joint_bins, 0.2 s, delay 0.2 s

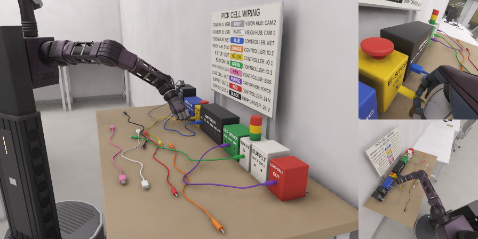R joints 60 100 -95 81 52 -62 147, 231 -713 32, 29 -28 -91, -70 -71 0, 0, tips 14 31 90, 16 46 91, 5 36 59, -9 34 53, -18 33 48. Torso joints 658. Base. Camera -838 -1276 417, 83 47 -30, 49 -87 -2

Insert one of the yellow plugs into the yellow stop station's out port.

128 124 128 122 129 129 126 1 128 128 128 128 129 128 128 128 127 128 128 127 128 128 127 128 128 128 128
